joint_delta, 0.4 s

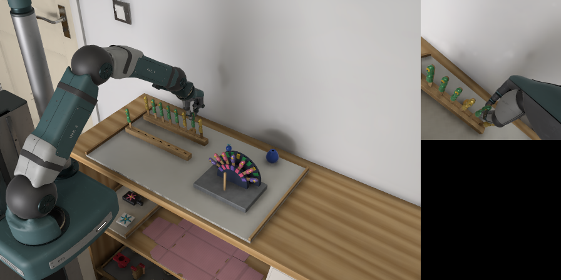R joints -91 40 87 16 3, 33 664 120, -3 0 -100, 3 100 0, 2, tips 15 34 124, 16 57 126, 6 44 73. Torso joints 596. Base. Camera 873 -405 1075, -46 64 -62, 81 58 0

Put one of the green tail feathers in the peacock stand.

R500493497510500499t500502500i500499500m500500500 B500500500
